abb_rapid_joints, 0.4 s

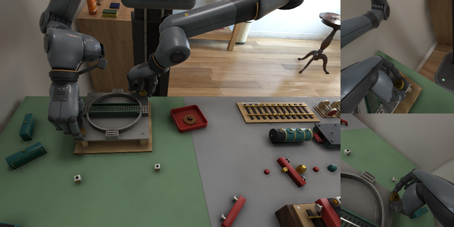R joints 1 37 -18 118 13 -74 39, 533 -271 79, 0 0 -100, 99 -12 0, 7, tips 15 30 123, 25 64 124, 6 44 65, -13 42 58. L joints 77 40 -92 114 97 -39 -37, 376 -84 78, 1 1 -100, 44 90 1, 19, tips 17 -22 123, 26 -70 125, 6 -44 75, -13 -40 66. Torso joints 688. Base. Camera 903 -113 510, -68 18 -71, 17 98 9
T_ROB_R: MoveAbsJ [1.3,36.8,-18.4,118.3,13.4,-73.8,39.2], vmax, fine, tool0;
T_ROB_R: g_MoveTo 7.3;
T_ROB_R: Set_thumb [15.2,30.1,123.0];
T_ROB_R: Set_index [25.1,63.9,124.3];
T_ROB_R: Set_middle [5.6,43.9,65.5];
T_ROB_R: Set_ring [-13.4,41.7,57.5];
T_ROB_L: MoveAbsJ [77.4,39.7,-92.1,114.3,97.4,-39.5,-36.6], vmax, fine, tool0;
T_ROB_L: g_MoveTo 18.6;
T_ROB_L: Set_thumb [17.1,-22.0,123.4];
T_ROB_L: Set_index [25.6,-70.4,125.3];
T_ROB_L: Set_middle [5.6,-43.9,74.8];
T_ROB_L: Set_ring [-13.1,-40.3,66.1];
Set_torso [687.5];
Set_base [0.0,0.0,0.0];

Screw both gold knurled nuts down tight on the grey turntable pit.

T_ROB_R: MoveAbsJ [6.2,24.8,-22.2,112.2,-8.8,-92.8,66.1], vmax, fine, tool0;
T_ROB_R: g_MoveTo 0.0;
T_ROB_R: Set_thumb [18.8,44.7,118.6];
T_ROB_R: Set_index [24.1,49.3,119.4];
T_ROB_R: Set_middle [5.6,44.7,64.2];
T_ROB_R: Set_ring [-13.4,42.4,56.2];
T_ROB_L: MoveAbsJ [65.3,45.0,-92.3,124.7,47.1,-39.2,23.2], vmax, fine, tool0;
T_ROB_L: g_MoveTo 17.1;
T_ROB_L: Set_thumb [17.1,-22.1,123.4];
T_ROB_L: Set_index [25.6,-67.4,124.3];
T_ROB_L: Set_middle [5.6,-43.9,74.9];
T_ROB_L: Set_ring [-13.2,-40.5,66.9];
Set_base [-0.1,0.0,0.0];
